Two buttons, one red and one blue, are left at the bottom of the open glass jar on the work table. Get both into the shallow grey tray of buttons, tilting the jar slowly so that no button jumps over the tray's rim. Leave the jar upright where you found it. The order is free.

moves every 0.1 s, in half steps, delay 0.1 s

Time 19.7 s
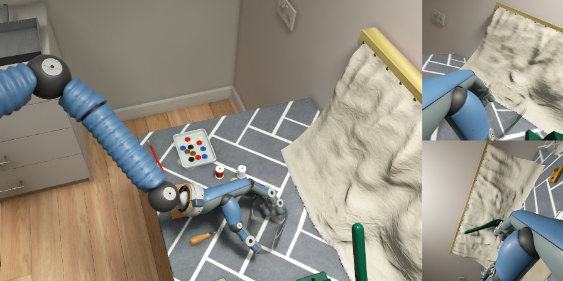C550 R511693276505492600595532498154t526483696i537667699m507668700r478668694e464598165 L543752382571555457448500415135t527510698i537349700m507348700r478349694e398662432

L480482511t500509499r500483500
L463470521t500502500i500495500
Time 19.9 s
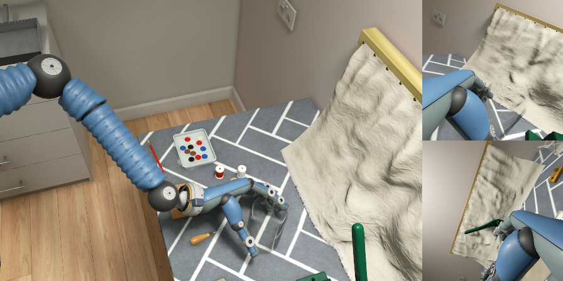C550 R511693276505492600595532498154t526483696i537667699m507668700r478668694e464598165 L541751383571555457448500415149t527514697i537341701m507338700r478337694e397661433

L448454534i500496499
L430438546
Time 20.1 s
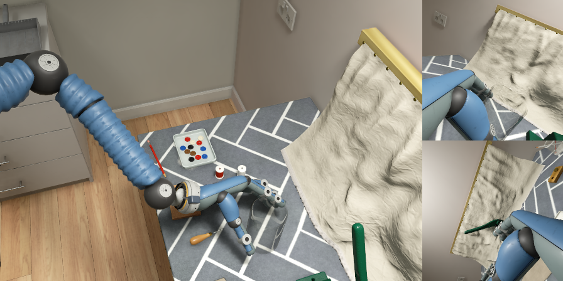C550 R511693276505492600595532498154t526483696i537667699m507668700r478668694e464598165 L538748385572555457448500414150t527514697i537340701m507337700r478336694e394659436

L418424552t500499500e421452561
L414422552e415456559
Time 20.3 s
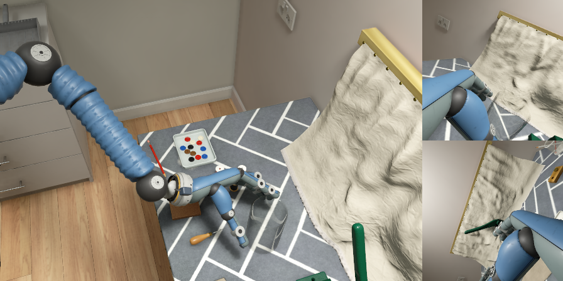C550 R511693276505492600595532498154t526483696i537667699m507668700r478668694e464598165 L532743389572555457449501414151t527514698i537337700m507337700r478336694e387655441

L418422552
L431432544
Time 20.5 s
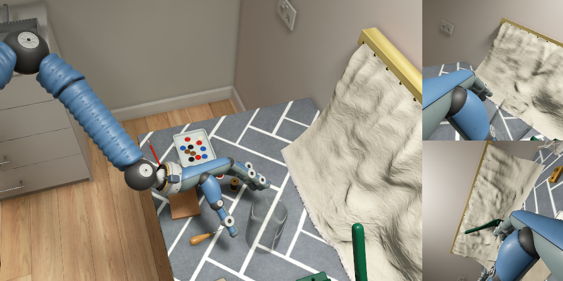C550 R510693276505492600595532498154t526483696i537667699m507668700r478668694e464598165 L525736393572555458449501414150t527513697i537337700m507337700r478336694e380651446

L443444536
L458456525
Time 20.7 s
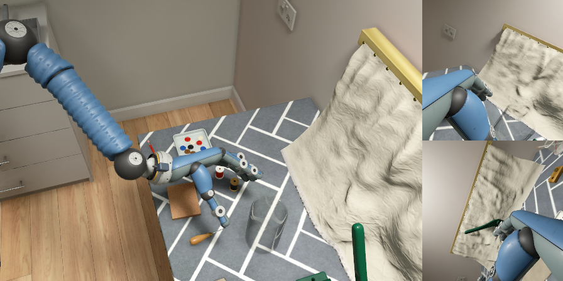C550 R510693276505492600595532498154t526483696i537667699m507668700r478668694e464598165 L520732396572555457448501414150t527513697i537337700m507337700r478336694e373647449

L470466518
hold
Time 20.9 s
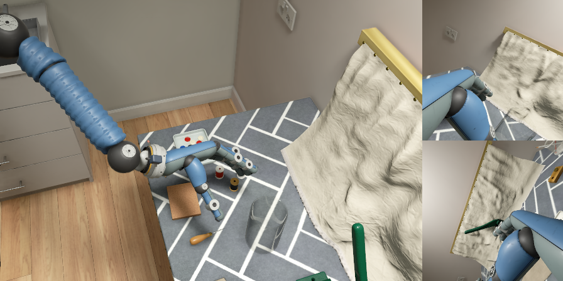C550 R510693276505492600595532498154t526483696i537667699m507668700r478668694e464598166 L517729398571555457448500414150t527513697i537337700m507337700r478336694e370645451

hold
hold
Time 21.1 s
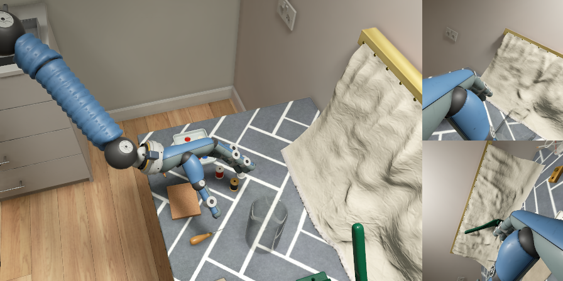C550 R510693276505492600595532498154t526483696i537667699m507668700r478668694e464598166 L516728398571555457448500415150t527513697i537337700m507337700r478336694e369645452

hold
L497496501
hold
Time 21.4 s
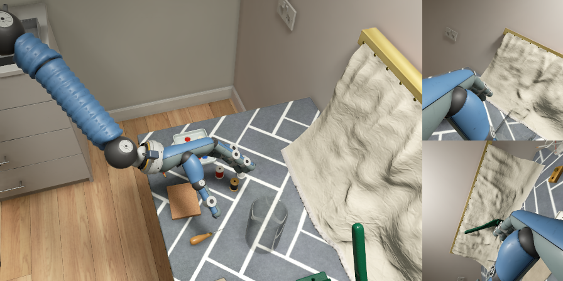C550 R511693276505493600595532498154t526483696i537667699m507668700r478668694e464598166 L516728399571555456448500415150t527513697i537337700m507337700r478336694e368645452

L497496503
hold
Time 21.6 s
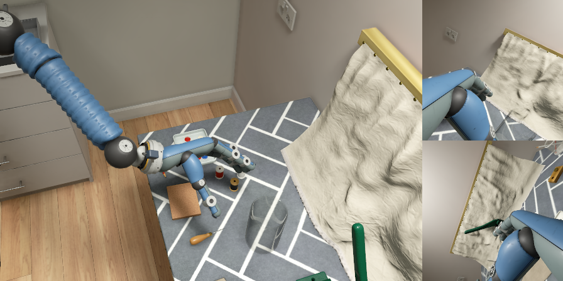C550 R510693276505493600595532498154t526483696i537667699m507668700r478668694e464598166 L516728399571555456448500415150t527513697i537337700m507337700r478336694e368645452

hold
hold
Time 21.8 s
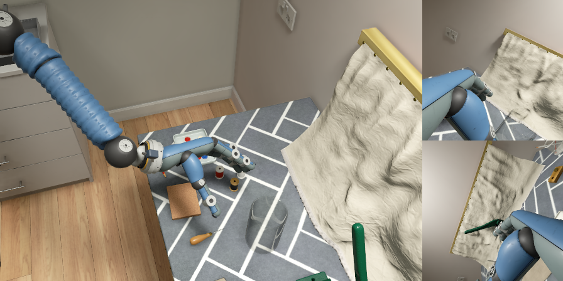C550 R510693276505493600595532497154t526483696i537667699m507668700r478668694e464598166 L516728399571555456448500415150t527513697i537337700m507337700r478336694e368645452

hold
hold
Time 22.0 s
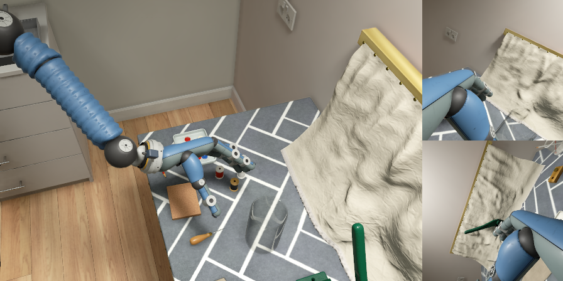C550 R510693276505492600595532497154t526483696i537667699m507668700r478668694e464598166 L516728399571555456448500415150t527513697i537337700m507337700r478336694e368645452

hold
hold
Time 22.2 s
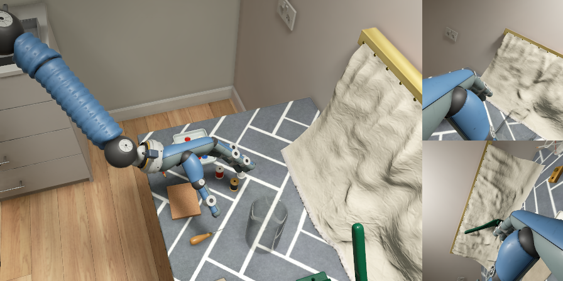C550 R510693276505492600595532497154t526483696i537667699m507668700r478668694e464598166 L516728399571555456448500415150t527513697i537337700m507337700r478336694e368645452

hold
hold
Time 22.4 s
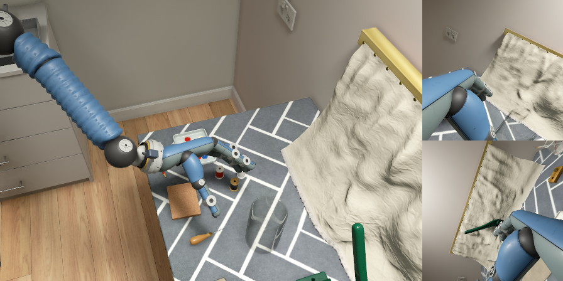C550 R510693276505492600595532497154t526483696i537667699m507668700r478668694e464598165 L516728399571555456448500415150t527513697i537337700m507337700r478336694e368645452

done
